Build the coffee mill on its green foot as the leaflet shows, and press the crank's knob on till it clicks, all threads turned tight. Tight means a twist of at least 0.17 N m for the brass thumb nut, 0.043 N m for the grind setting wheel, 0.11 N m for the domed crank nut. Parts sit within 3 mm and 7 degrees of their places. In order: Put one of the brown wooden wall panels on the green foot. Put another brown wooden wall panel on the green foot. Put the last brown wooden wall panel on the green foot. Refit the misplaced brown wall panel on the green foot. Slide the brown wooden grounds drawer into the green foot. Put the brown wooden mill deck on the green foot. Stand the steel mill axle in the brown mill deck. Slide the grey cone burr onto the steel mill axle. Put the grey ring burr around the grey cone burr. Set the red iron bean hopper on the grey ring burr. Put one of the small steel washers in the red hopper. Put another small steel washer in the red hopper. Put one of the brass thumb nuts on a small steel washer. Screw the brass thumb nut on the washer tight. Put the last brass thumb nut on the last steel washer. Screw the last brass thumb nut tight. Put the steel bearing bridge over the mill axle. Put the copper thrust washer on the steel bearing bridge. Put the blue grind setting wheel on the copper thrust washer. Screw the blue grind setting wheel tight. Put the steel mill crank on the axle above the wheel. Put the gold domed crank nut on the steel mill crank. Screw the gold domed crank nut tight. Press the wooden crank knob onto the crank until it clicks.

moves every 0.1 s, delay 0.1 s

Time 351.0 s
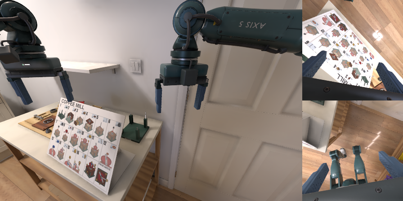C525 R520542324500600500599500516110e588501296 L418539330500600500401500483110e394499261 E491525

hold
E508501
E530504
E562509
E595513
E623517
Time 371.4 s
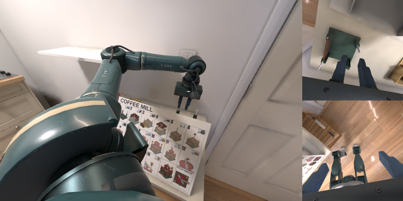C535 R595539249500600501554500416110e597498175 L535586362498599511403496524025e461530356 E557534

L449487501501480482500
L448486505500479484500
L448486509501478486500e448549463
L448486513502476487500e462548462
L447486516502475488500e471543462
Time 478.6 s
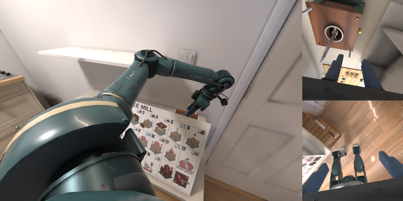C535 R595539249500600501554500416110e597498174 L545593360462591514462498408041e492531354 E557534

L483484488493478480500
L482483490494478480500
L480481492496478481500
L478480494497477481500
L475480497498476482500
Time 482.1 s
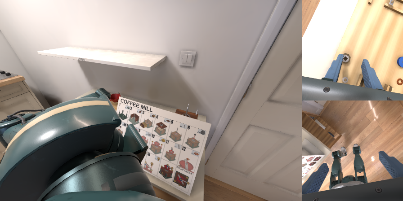C535 R595539249500600500554500416110e597498174 L412627376458590509523501597041e403565305 E557534

hold
L500500500
hold
hold
hold
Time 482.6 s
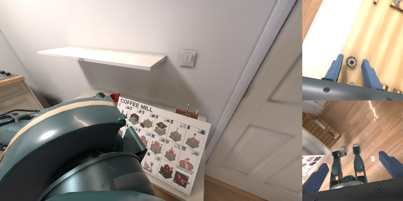C535 R595539249500600501554500416110e597498175 L411630373457590510524501597041e401563303 E557534

L499508501500500501500
L498517501501499503500
L499518501
L500514501500500501500
L501508500
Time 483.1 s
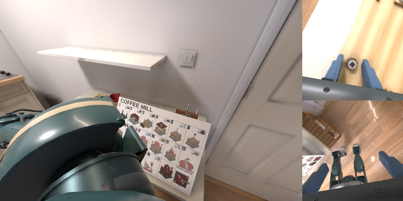C535 R595539249500600500554500416110e597498174 L410636374454588510523501597041e402564305 E557534

hold
hold
L500500500500500500460
hold
hold
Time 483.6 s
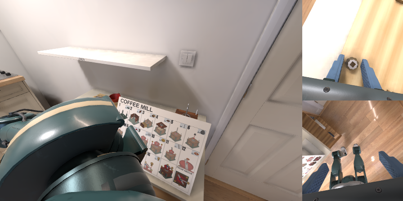C535 R595539249500600501554500416110e597498175 L410637374454588510523501597033e402564306 E557534

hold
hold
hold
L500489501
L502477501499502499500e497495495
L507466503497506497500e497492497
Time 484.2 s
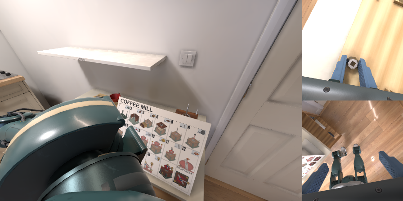C535 R595539249500600500554500416110e597498174 L410634374454588510524501597026e402563305 E557534

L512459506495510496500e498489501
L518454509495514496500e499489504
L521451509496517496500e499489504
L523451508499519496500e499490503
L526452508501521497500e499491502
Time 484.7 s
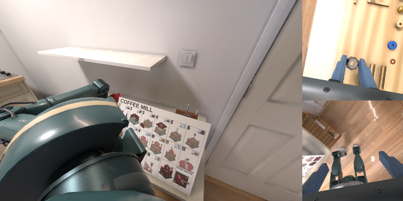C535 R595539249500600500554500416110e597498174 L419611378464592513546505588026e401558305 E557534

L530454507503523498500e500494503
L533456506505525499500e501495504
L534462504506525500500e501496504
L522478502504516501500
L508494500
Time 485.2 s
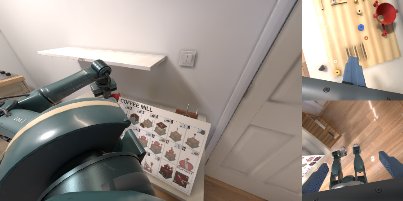C535 R595539249500600500554500416110e597498175 L435588381477591533579498561000e401555307 E557534

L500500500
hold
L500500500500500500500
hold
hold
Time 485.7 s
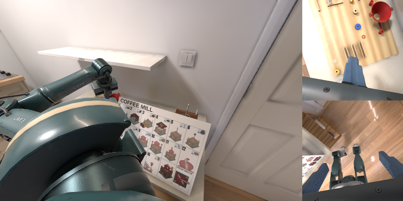C535 R595539249500600501554500416110e597498175 L436587381477591534580499559000e401554307 E557534

L500506499495499497540
L501512498490498493540
L501517498486496490540
L501519498484496488534
L502520498482496486500e504498510
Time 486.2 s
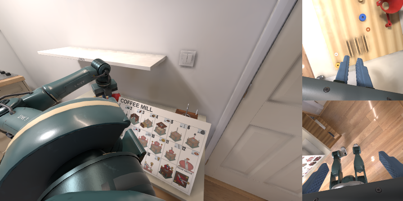C535 R595539249500600501554500416110e597498175 L436593380486597518578499563020e402555309 E557534

L502519497483496486500e504496510
L502519497483496486500
L501518498483496486500
L502518498484496486500
L502517498485496486500
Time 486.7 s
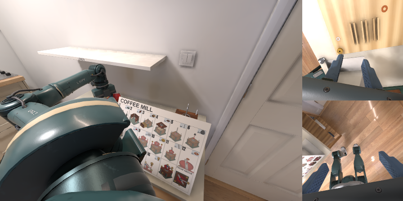C535 R595539249500600501554500416110e597498174 L437603379513598486573500569041e404554315 E557534

L502517498485496486500
L502516498485496486500
L502513499487496488500e510499516
L501509500491497491500
L500505500496499495500
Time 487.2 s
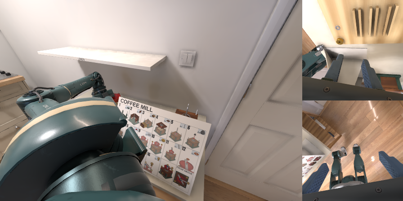C535 R595539249500600501554500416110e597498174 L439611378538585464568501574041e409555323 E557534

hold
L500500499500500500500
hold
hold
hold
L496502490502506502497
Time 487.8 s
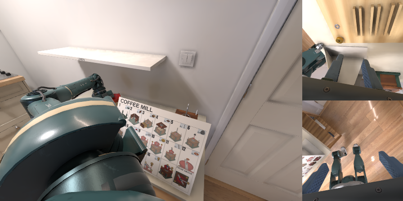C535 R595539249500600501554500416110e597498174 L439612378541583462567500574041e410555325 E557534

L493504479504513504500
L491504471505519505500
L490505468506522505500e485487477
L489505466507523505500
L489505466508523504500
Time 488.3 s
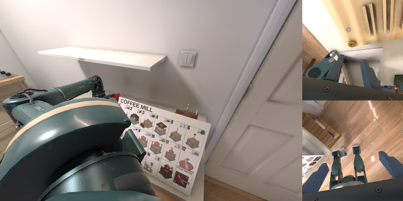C535 R595539249500600500554500416110e597498175 L435614367525588460584501555038e405553316 E557534

L490505467508522503500
L490505467508522503500e488496467
L492505468509523502500e489497464
L495506469509523501500e491487467
L501509471507522501500e494476476
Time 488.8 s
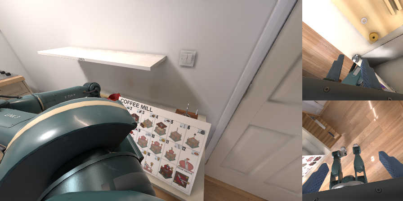C535 R595539249500600500554500416110e597498175 L430617349504595469599501515038e398549299 E557534

L508512474506521500500e498471487
L515515477506520499500e501473496
L519516480506518499500e503475504
L520515483505515499500e504477510
L518513486503512498500e505484513
